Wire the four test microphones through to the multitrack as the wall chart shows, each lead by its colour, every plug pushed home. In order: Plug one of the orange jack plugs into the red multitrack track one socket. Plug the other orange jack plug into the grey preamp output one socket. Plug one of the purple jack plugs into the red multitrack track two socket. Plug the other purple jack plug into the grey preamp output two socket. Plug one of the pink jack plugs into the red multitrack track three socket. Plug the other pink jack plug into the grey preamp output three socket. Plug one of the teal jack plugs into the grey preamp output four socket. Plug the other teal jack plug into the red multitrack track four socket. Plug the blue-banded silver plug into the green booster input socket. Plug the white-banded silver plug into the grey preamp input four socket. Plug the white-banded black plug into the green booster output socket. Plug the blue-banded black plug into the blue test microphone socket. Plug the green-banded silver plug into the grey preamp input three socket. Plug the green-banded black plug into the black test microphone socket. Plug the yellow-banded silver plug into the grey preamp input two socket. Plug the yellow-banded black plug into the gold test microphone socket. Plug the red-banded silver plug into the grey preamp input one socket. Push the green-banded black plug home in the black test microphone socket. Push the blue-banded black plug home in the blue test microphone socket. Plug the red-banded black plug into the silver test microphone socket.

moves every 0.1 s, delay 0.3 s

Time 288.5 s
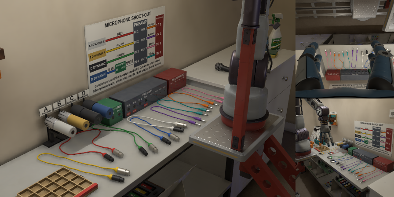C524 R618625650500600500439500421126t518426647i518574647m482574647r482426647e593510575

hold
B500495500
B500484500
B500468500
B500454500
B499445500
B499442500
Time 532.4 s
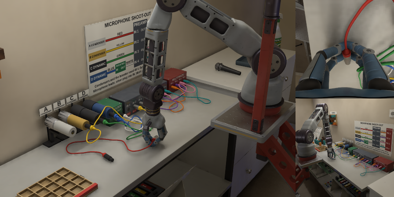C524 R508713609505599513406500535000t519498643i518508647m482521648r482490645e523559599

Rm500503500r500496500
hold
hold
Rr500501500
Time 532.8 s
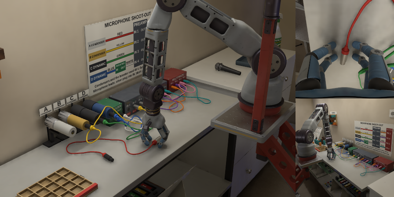C524 R508713609505599513406500535040t519472647i518527647m482529647r482471647e523559599

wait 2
R500498500
R500494500
R498488501498500501500
R496481502496500501500
R493476504496500502500
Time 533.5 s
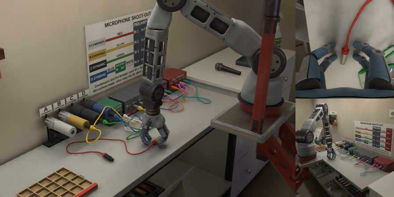C524 R508712609505599513406500535042t519471647i518529647m482529647r482471647e523558599

R489472504495500502500
R487472506495500502500
R486473505495500502500
R489477504496500501500
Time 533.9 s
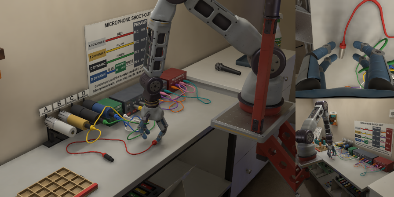C524 R505703610502600507406500535042t519471647i518529647m482529647r482471647e530549603

R493483503497500501500i500501500
R497490502
R500496501499500500500
hold
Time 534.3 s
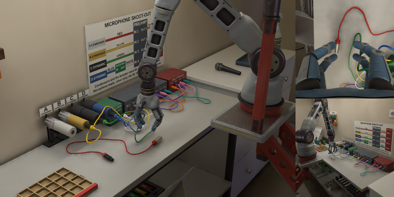C524 R501694611500600502406500535042t519471647i518529647m482529647r482471647e535544605

hold
hold
R497495499
R494489499i500501499m500499499
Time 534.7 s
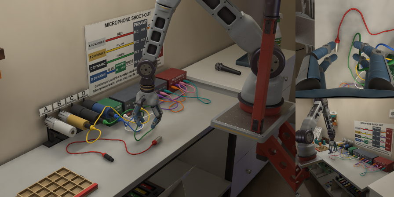C524 R501692611500600500406500535042t519471647i518529647m482529647r482471647e537542606

R490482499
R488476498
R487470498
R489468498
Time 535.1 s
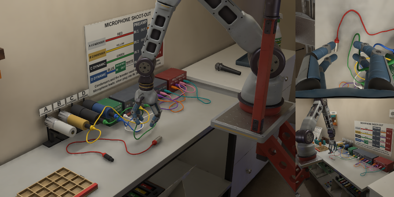C524 R499689611500600500406500535043t519471647i518529646m482529646r482471647e538541605

R493469499i500500501m500501501
R496472499
R498478500
R499486500
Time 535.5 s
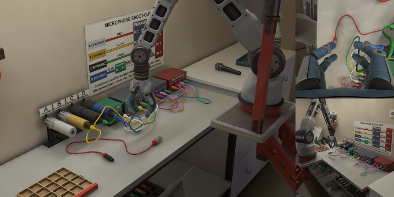C524 R495677610500600500406500535043t519471647i518530646m482528646r482471647e544535604

R500493500
hold
hold
hold
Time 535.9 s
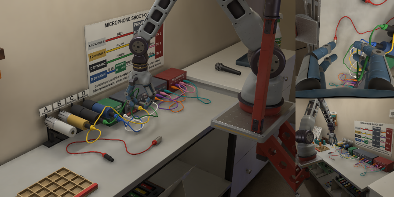C524 R494668610500600500406500535043t519471647i518529647m482529647r482471647e550530603

hold
hold
hold
hold
